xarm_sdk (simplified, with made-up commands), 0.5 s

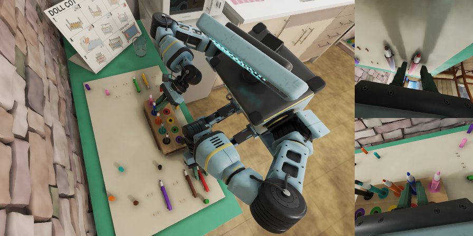R 514 -102 100, 76 6 -65, 8 -100 0, 13. L 439 233 30, 0 64 -77, -100 -1 0, 33. Base. Camera 640 279 719, -27 -41 -87, -91 39 10
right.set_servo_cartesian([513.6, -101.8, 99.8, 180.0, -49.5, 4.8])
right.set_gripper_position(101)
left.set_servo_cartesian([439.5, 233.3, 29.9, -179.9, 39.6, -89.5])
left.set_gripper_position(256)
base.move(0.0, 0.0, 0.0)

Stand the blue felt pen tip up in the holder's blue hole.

right.set_servo_cartesian([513.6, -101.9, 88.0, 180.0, -49.5, 4.7])
right.set_gripper_position(1)
left.set_servo_cartesian([439.6, 233.0, 30.4, -179.8, 39.6, -89.5])
base.move(-0.1, 0.1, 0.0)
